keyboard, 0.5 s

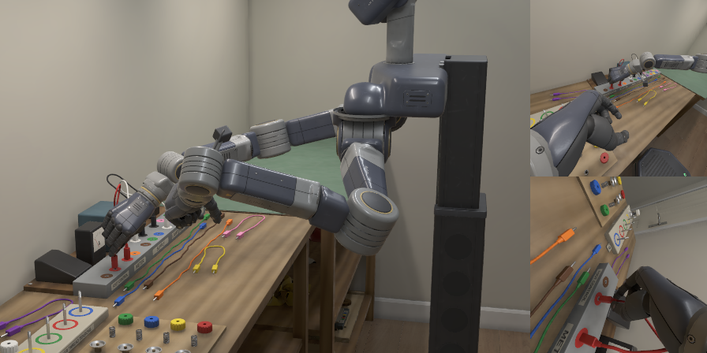R -350 600 1749, -54 82 19, -33 0 -94, 0, tips 15 38 124, 17 55 125, 6 43 71, -10 40 63, -21 40 56. L -114 440 1483, 39 70 59, 83 0 -56, 13, tips 15 -27 125, 15 -67 125, 6 -43 74, -10 -40 66, -21 -39 59. Base. Camera 681, 0 24 97, 100 0 0

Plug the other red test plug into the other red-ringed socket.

R> d3 f16 w2 thumb 0 8 -4 index 1 -8 -3 middle 0 0 -4 ring 0 0 -4 little 0 2 -4 L> x1
